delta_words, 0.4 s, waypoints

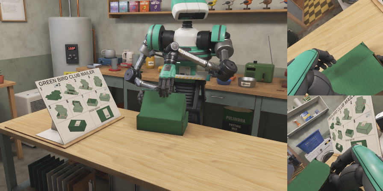R 7 395 1284, -8 18 -98, -99 -16 5, 0, tips 16 37 124, 22 52 126, 5 50 126, -12 46 121, -28 49 110. L 106 334 1241, 4 99 14, 33 -14 93, 78, tips 15 -1 124, 21 -93 125, 4 -93 125, -13 -94 122, -27 -93 108. Base. Camera 522, 0 28 96, 100 0 0

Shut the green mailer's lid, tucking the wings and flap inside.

R right 0 tipaway 0t499514495i498488495m500498499r500499500l500501500 L right 1 down 15 away 1 tipaway 0t500500500i500500501m500500499r500500500l500498500 B500500500
